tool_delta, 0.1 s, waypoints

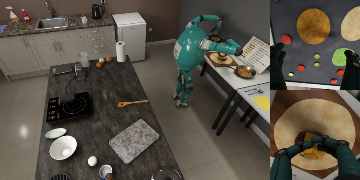R 1124 1229 1922, 0 100 0, -73 -1 68, 0, tips 0 -12 129, 12 0 130, -12 11 132. L 1224 1176 2464, 0 100 0, 37 0 -93, 126, tips 0 84 140, 12 -82 141, -12 -83 142. Base. Camera 2151, 0 69 72, 100 0 0

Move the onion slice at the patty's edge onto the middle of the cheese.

R497489495t500501499i500500500m500497498 L499501500501500500500t500500500i500500500m500500500 B500500500
